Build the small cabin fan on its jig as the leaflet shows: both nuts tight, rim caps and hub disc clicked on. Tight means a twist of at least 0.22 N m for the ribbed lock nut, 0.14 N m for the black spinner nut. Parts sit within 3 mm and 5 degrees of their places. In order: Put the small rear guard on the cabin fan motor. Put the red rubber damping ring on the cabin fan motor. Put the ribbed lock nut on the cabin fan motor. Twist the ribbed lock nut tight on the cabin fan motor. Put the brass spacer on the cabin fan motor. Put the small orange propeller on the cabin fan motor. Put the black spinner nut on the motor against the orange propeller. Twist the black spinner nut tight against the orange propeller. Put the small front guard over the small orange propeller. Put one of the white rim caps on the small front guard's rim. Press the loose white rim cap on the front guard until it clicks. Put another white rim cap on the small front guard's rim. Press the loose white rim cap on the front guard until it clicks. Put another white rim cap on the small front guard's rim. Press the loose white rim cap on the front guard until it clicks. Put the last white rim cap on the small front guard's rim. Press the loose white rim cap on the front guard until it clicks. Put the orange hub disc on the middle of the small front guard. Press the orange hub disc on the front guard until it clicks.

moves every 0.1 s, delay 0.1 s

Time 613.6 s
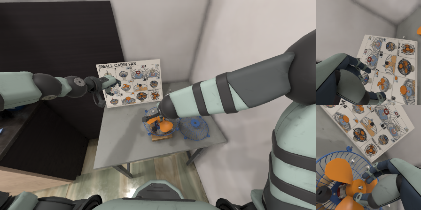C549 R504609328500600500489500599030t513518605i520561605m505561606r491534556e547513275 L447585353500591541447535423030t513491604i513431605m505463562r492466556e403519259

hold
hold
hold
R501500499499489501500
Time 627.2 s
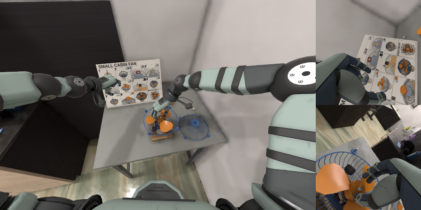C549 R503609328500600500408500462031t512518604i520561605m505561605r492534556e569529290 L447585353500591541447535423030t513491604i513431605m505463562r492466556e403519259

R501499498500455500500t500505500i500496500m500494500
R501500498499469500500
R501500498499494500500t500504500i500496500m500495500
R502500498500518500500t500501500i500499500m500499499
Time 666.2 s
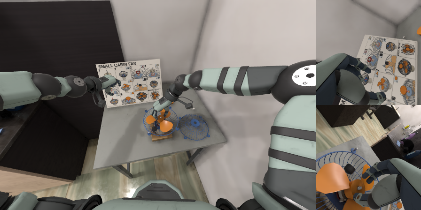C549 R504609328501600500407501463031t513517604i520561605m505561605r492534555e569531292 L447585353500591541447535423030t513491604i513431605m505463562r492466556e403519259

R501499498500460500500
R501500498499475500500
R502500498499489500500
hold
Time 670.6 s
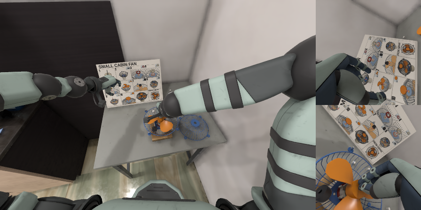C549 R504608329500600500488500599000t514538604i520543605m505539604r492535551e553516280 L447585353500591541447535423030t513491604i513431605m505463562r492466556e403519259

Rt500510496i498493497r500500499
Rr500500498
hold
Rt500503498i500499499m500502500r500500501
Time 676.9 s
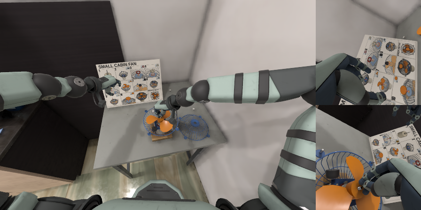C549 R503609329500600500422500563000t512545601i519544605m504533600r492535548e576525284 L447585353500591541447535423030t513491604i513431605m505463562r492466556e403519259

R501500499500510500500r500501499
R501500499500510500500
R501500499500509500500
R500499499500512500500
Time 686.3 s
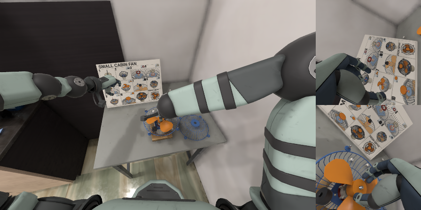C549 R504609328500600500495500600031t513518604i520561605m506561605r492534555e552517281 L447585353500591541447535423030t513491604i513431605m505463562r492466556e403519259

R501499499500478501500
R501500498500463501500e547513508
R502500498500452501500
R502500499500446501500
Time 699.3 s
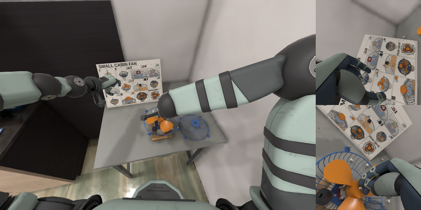C549 R504608329500600500495500600000t513549599i520542604m504534600r492536547e553518282 L447585353501591541447535423030t513491604i513431605m505463562r492466556e403519259

hold
hold
Rt502509494i497493496m500499499
Rt501494501i500502500m501510503r500499504
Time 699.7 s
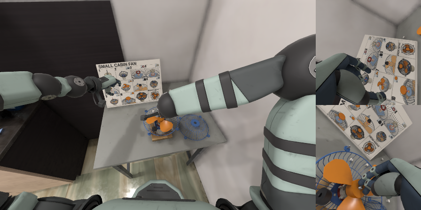C549 R504608329500600500495500600000t513549599i520542604m504534600r492536547e553518282 L447585353500591541447535423030t513491604i513431605m505463562r492466556e403519259

Rt500478505i501512502m501522505r500498506
Rt500473505i501514501m501526505r500499506
Ri501514501r500499505
Rt498477504i499511501
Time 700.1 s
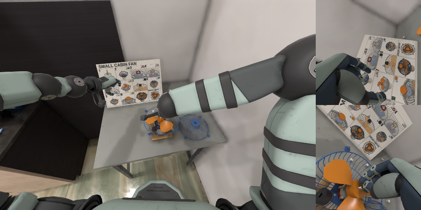C549 R504608328500600500495500600000t514540601i521550605m505544601r492535552e553518282 L447585353500591541447535423030t513491604i513431605m505463562r492466556e403519259

Rt499489501m500505501r500499502
Ri499504500
hold
Rm500501500
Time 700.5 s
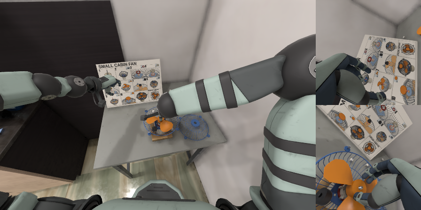C549 R504608329500600500495500600030t513518605i520561606m505560605r492534555e553518282 L447585353500591541447535423030t513491604i513431605m505463562r492466556e403519259

hold
hold
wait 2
R501500499500494500500
R501499499500483500500
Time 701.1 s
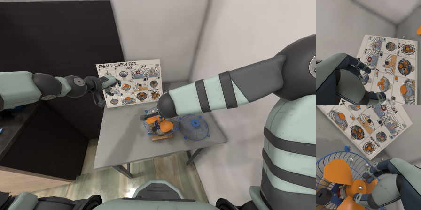C549 R503608328500600500494500600031t512517605i520561605m505561605r492534555e553518282 L447585353500591541447535423030t513491604i513431605m505463562r492466556e403519259

R502499499500469500500
R502499499500455501500
R502500498500447501500
R501499499500444501500
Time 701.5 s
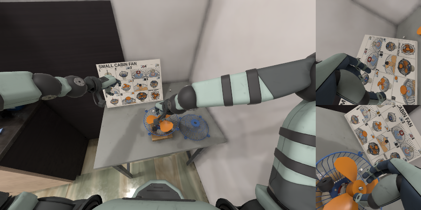C549 R504608328500600499446501584031t512517605i520561605m505561605r492534555e567521283 L447585353500591541447535423030t513491604i513432605m505463562r492466556e403519259

R500499499500443501500e529525511
R500499499500442501500
R501499499500442501500
R501499499500442501500
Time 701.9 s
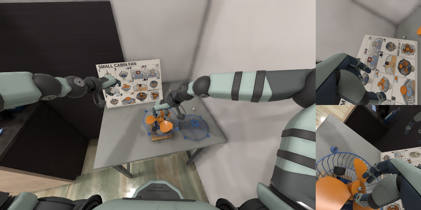C549 R503609328501600499400501506031t512517605i520561605m505561605r492534555e578532289 L446585353500591541447535423030t513491604i513431605m505463562r492466556e402519259

R501500498500443501500
R501500498500443501500
R501499498500448500500
R501500498500459500500
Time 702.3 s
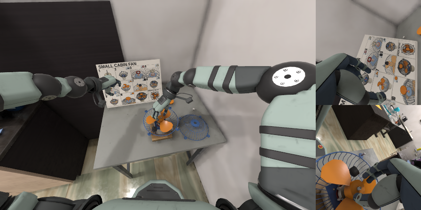C549 R504609328500600500421500439031t512517605i520561605m505561605r492534555e567533294 L447585353500591541447535423030t513491604i513431605m505463562r492466556e403519259

R501499498500473500500
R502499498500487500500
hold
hold
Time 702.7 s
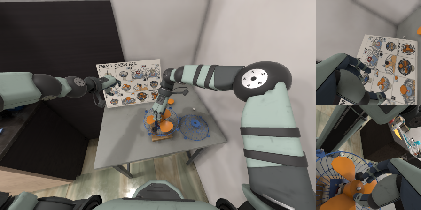C549 R504609328500600500446500416031t512517605i520561605m505561605r492534555e555534296 L447585353500591541447535423030t513491604i513431605m505463562r492466556e403519259

hold
R500501499500501500500t500504500i500497500m500497500
R500502498t500506500i500495500m500495500
R501501498500501500500
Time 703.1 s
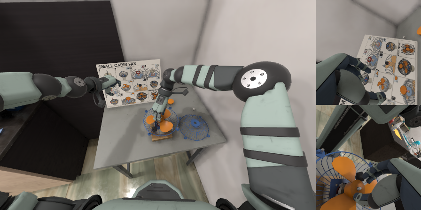C549 R504609328500600500445500416026t513520605i520559605m505559605r492534555e555534296 L447585353500591541447535423030t513491604i513431605m505463562r492466556e403519259

Rt500505500i500495500m500495500
Rt500504500i500495500m500495500
Rt500504500i500495500m500495500
Rt500504500i500495500m500495500
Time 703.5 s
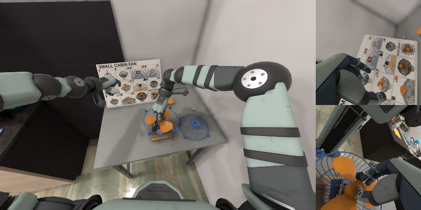C549 R504609328500600500445500417016t513525605i520554605m505554605r492534555e555534296 L447585353500591541447535423030t513491604i513431605m505463562r492466556e403519259

Rt500505500i500495500m500495500
Rt500505500i500495500m500495500
Rt500505500i500495500m500495500
Rt500505500i500495500m500495500
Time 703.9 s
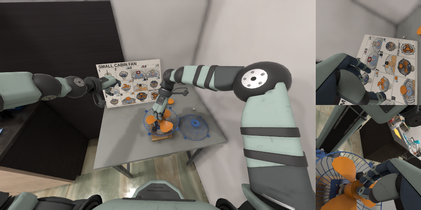C549 R504609328500600500445500417005t513530605i520548605m505548605r492534555e555534296 L447585353500591541447535423030t513491604i513432605m505463562r492466556e403519259

R501499499500504500500t500500499i500495500m500495500
R501500499500514500500t500505498i500498499m500499499
R501500498500522500500t500508497i499498498m500499498r500500499
R501499498500527500500t500509498i499498499m500498499r500500498
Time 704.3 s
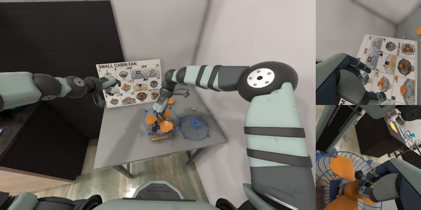C549 R504609328501600500434500425000t513532604i520543605m505543605r492534555e558534295 L447585353501591541447535423030t513491604i513431605m505463562r492466556e403519259

R500499498500528500500m500498499e528502496
R500499499500528500500t501506498r500501498
R500500499501528500500t501507498i500497499m500497499
R500500499501529500500t501508497i499496498r500501498
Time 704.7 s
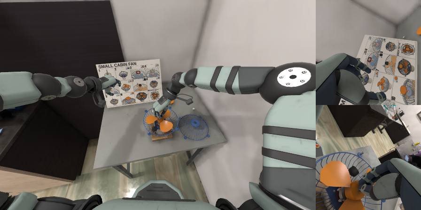C549 R504609328501600500408501462000t513536604i519543605m505543604r492534553e571533292 L447585353500591541447535423030t513491604i513431605m505463562r492466556e403519259

R500500499500529500500t501509497m499496498
R501500499500528500500t501510496i499495498m499496498
R501500499500528500500t502511495m499495497r500500499
R500500499500528500500t502512495
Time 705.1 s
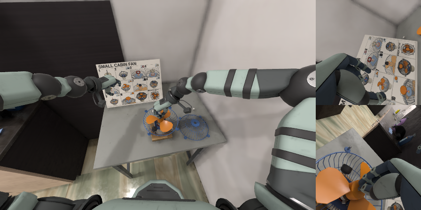C549 R504609328501600500400501498000t512537603i519543605m505543605r492535551e577532290 L447585353500591541447535423030t513491604i513431605m505463562r492466556e403519259

R500500499500528500500t502512495i498494498m500494497r500500499
R500500499500528500500t502513495r500500499
R500500499500528500500t502511495e501496496
R500500498500528500500t502512495i499494497
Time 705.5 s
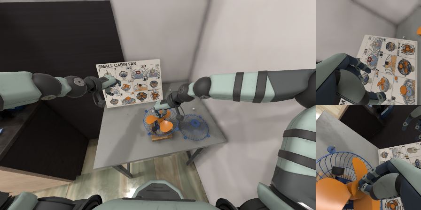C549 R503609328500600500408500539000t512538603i519543605m505543605r492535550e580530286 L447585353500591541447535423030t513491604i513431605m505463562r492466556e403519259

R500500498500529500500t502513494m499493496
R500500498500529500500t502514494i499493497r500500499
R500500498500528499500t503515493i498493497m499492496
R500500498500528499500t503516492m499491495
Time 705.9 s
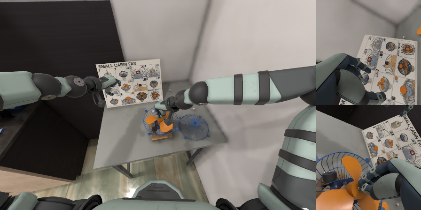C549 R503608328499600500432500573000t512538603i520542605m505544605r492535550e577526285 L447585353500591541447535423030t513491604i513431605m505463562r492466556e403519259

R500501499500528499500t503516492i497492496r500501499
R501501498500529500500t503517492m499490494
R501501498500529500500t503517491i498491495m499490494
R501501498499528500500t504517491i498490495m499489494e465495500
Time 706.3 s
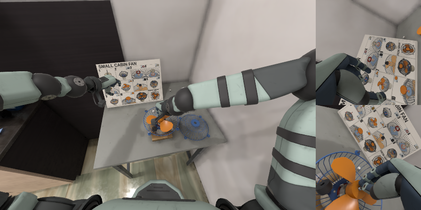C549 R504608328499600501467499594000t512540602i519543605m505544605r492536549e565520283 L447585353500591541447535423030t513491604i513431605m505463562r492466556e403519259

R501500498499525499500t504518490i498489495r500500499
R501500499500515499500
Rt504518490i498488495m501490494
Ri497489495
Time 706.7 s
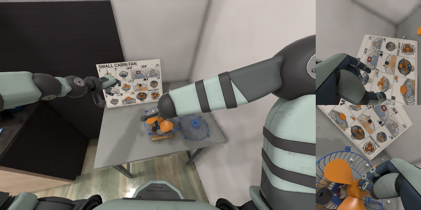C549 R504608329500600500495500600000t512542601i520542604m503541604r492536548e554518283 L447585353501591541447535423030t513491604i513432605m505463562r492466556e403519259

Ri496491495r500501499
Rt502512493i496494497m500495497
Rt501499500i499502500m500506502r500499502
Rt501481505i502511502m501520506r500499504
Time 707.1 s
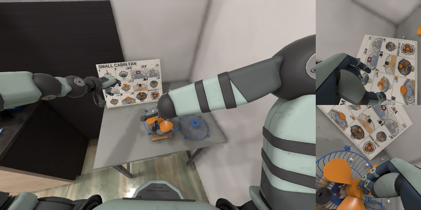C549 R504609328500600500495500600000t512548599i519539603m504534599r492537547e553518283 L447585353500591541447535423030t513491604i513431605m505463562r492466556e403519259

Rt501474506i502521503m501525506r500498507
Ri501516502m501522506r500498506
Rt500474507i501515502r500499504
Rt498481503i499509500m501513503r500500502
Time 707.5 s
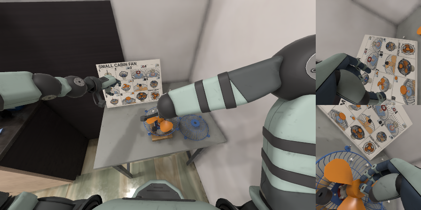C549 R504609328500600500495500600011t514531603i521555605m505553604r492534554e553518283 L447585353500591541447535423030t513491604i513431605m505463562r492466556e403519259

Rm500506501
hold
hold
Rt500499500
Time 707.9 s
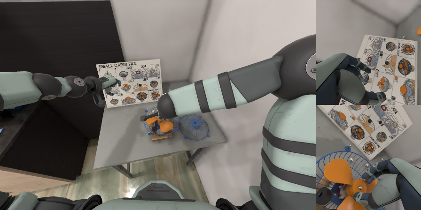C549 R504609328500600500495500600030t512518605i520561605m505561605r492534555e553518283 L447585353500591541447535423030t513491604i513431605m505463562r492466556e403519259

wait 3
R501500499500497501500
R501500499500486501500
R501499499500473500500
R502499499500460500500
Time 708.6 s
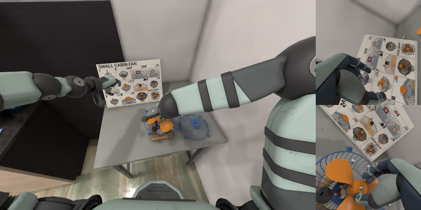C549 R504609328500600500486500599031t512518605i520561605m505561605r492534555e557519283 L447585353501591541447535423030t513491604i513432605m505463562r492466556e403519259

R502500499500450501500e556523508
R502499499500445501500
R501499499500443501500
R501499499500442501500
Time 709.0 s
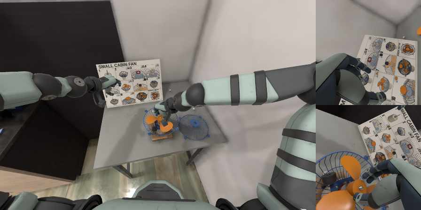C549 R503609328501600499428501569031t512518605i520561605m505561605r492534555e576526285 L447585353500591541447535423030t513491604i513432605m505463562r492466556e402519259

R500499499500442501500
R501499499500442501500
R501500499500442500500
R501500498500443500500
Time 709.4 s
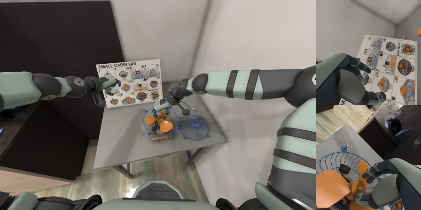C549 R504609328500600500400500492031t512518605i520561605m505561605r492534555e577532290 L447585353500591541447535423030t513491604i513431605m505463562r492466556e403519259

R501499498500446501500
R501499498500456501500
R501499498500468500500
R501499498500483499500
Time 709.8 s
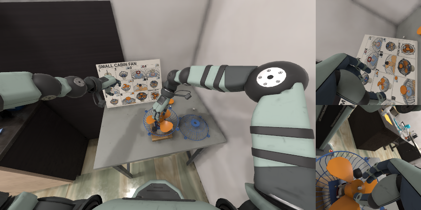C549 R504609328500600500434500425031t512518605i520561605m505561605r492534555e559534295 L447585353500591541447535423030t513491604i513432605m505463562r492466556e403519258

hold
hold
hold
Rt500501500
